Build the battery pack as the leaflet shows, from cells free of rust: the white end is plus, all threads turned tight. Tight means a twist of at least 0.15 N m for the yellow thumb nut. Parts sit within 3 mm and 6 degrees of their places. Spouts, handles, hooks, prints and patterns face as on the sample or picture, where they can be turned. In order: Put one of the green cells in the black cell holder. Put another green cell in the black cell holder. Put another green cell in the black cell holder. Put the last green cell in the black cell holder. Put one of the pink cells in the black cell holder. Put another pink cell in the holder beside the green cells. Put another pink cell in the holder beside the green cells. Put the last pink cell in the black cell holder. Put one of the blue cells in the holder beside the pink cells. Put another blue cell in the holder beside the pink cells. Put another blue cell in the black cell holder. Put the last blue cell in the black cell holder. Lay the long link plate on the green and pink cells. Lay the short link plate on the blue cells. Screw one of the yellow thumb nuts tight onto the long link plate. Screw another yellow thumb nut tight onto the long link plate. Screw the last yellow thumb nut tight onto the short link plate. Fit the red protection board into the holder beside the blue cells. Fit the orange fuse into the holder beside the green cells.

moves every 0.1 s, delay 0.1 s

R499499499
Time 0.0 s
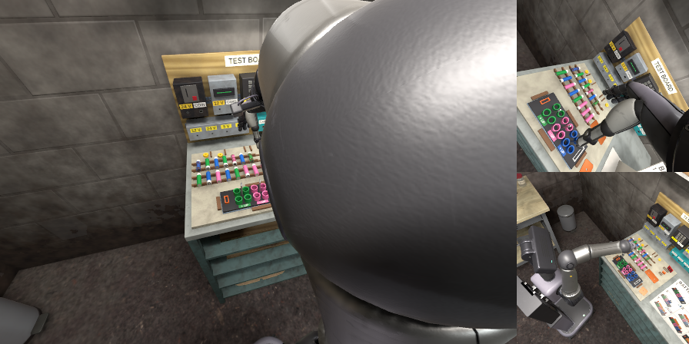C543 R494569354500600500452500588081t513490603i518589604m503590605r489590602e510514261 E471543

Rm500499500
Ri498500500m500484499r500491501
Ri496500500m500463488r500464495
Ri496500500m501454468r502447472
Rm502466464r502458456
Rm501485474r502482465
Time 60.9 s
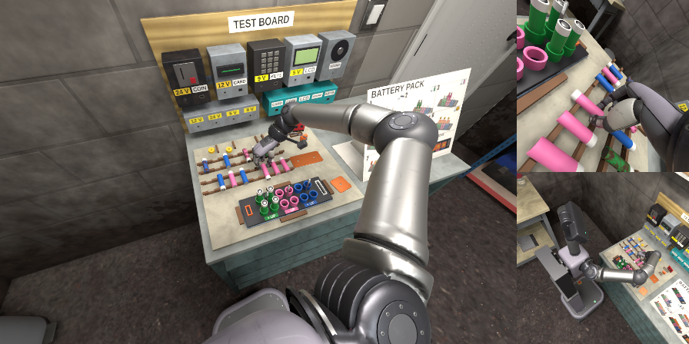C552 R504630354502600495405500467006t513526604i513552606m505537560r492534553e564561311 E475552

R494495515521500507500t500506499m500500497r500501498
R497496507520500507500
R500496497518500507500
R502495491514500505500
R503491488507500503500
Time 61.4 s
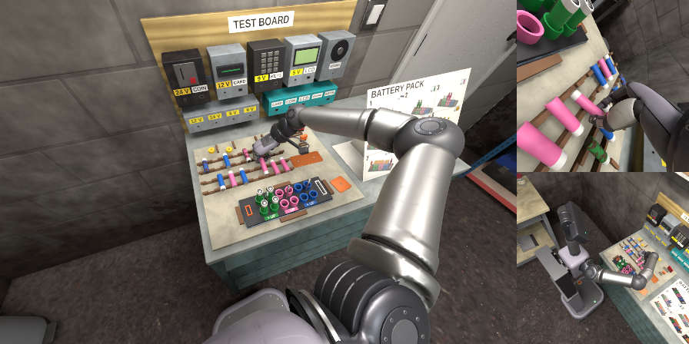C552 R503628358492597523405500468006t512525605i513551606m505537557r492535550e573560305 E475552

R503486485500500500500
R505483482495500498500
R506484479492500497500
R507488477491500497500
R508489477491500497500
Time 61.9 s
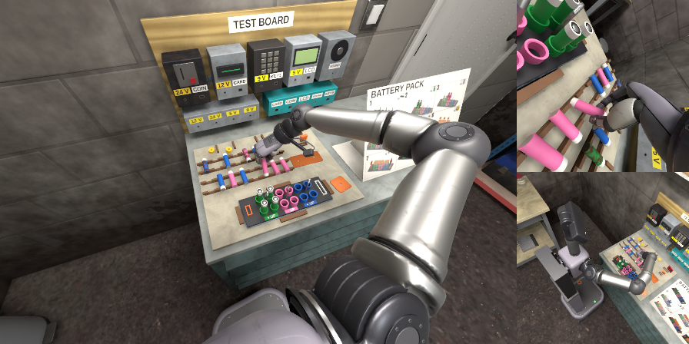C552 R504623352493598521405500468006t512526605i513551606m505537557r492535550e577559302 E475552

R507477480493500497500e510500491
R505463485
R502464491
R500475495
hold
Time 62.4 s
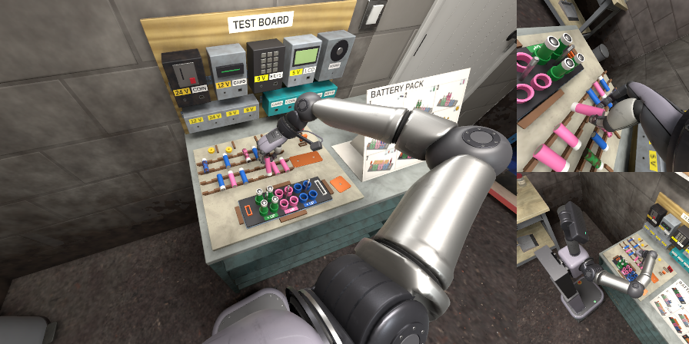C552 R506614346495599514405500468006t512525605i513551606m505537557r492535550e580558298 E475552

hold
Rt502506498i501494498
hold
hold
hold
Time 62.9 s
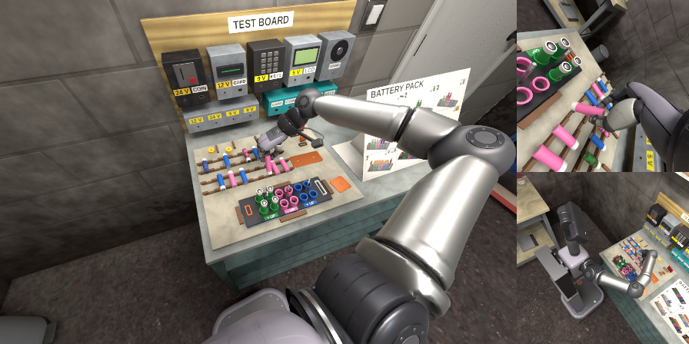C552 R507612346496599513405500468006t513525604i513551605m505537557r492535550e580558298 E475552

hold
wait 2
R502489496504500501500
R505477490508500503500
R512467479512500504500
R520462468514499505500e538551467
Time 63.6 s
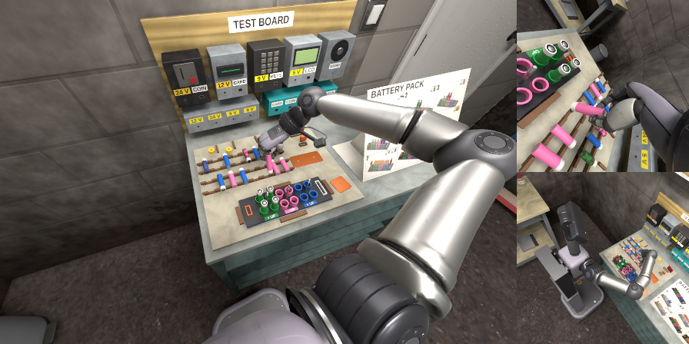C552 R508609344494598518405500468006t513525604i513551605m505537557r492535550e582558296 E475552

R527466459514499505500e537572464
R532474454515500504500e531582459
R536488451515501504500e522585452
R537504451515501504500e514583443
R534523456514501504500e505581436
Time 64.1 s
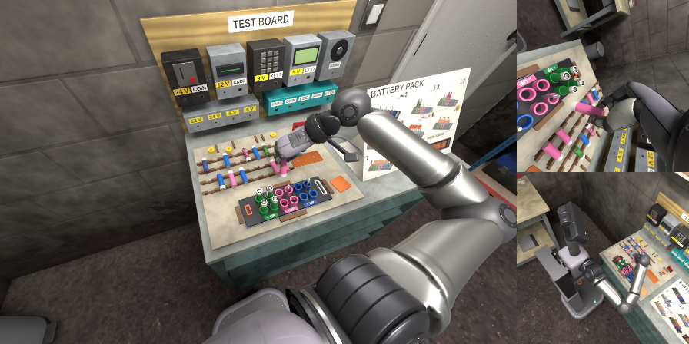C552 R518598329487592536406500467006t513525604i513551605m505537556r492535550e595582282 E475552

R526539464514501503500e496575432
R517544475514501503500
R508540485513500503500
R503527492509500502500
hold
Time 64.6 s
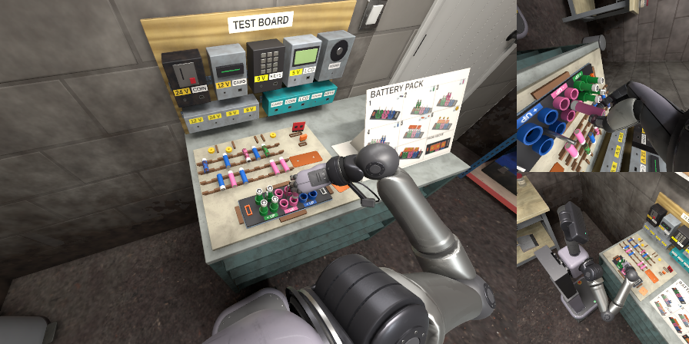C552 R526611319483583553405501468006t513525604i513551605m505537556r492535550e594610258 E475552

R500505499502500500500
hold
R499500500
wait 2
R499501500502500501500
R500502501503500501500t500507499i501495499
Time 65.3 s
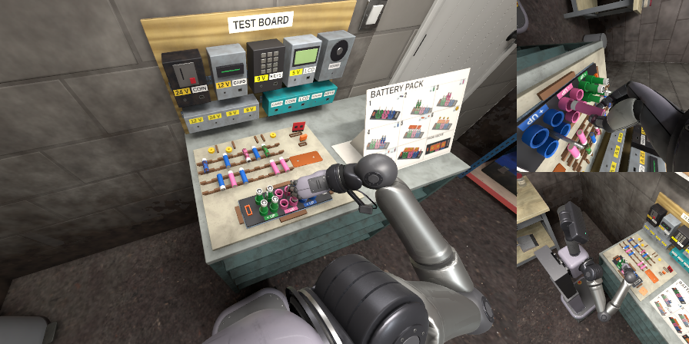C552 R526614318483581556405502468006t513525604i513551605m505537556r492535550e593613253 E475552

R500503501
R499505500
R499513500
R499519499
R499518499e499501487
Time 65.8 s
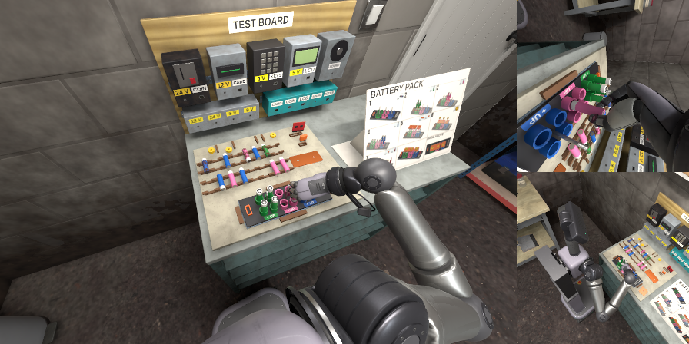C552 R526616319482580558405502468006t513526605i513552606m505537556r492535550e592615251 E475552

Re500499491
hold
hold
hold
hold
Rt499505499i500495499
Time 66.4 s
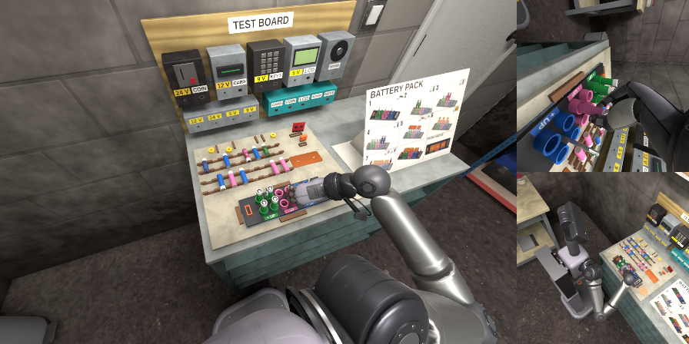C552 R526620318482580558405502468006t513526605i513552606m505537556r492535550e592615248 E475552

R499500500t500502500i500498500
Rt500499500i500501500
Rt500498500i500502500
Rt500497500i500503500
Rt500496500i500504500
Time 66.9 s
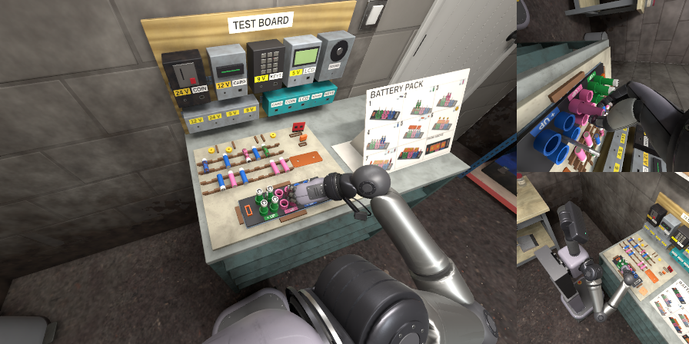C552 R526620318482580558405502468008t513524605i513554606m505537556r492535550e592615248 E475552

Rt500498500m500500501r500500501
Ri500501499m500500502r500499503
Rr500499504
Rt500501499i499499499m500500502
Rm500500502r500500502
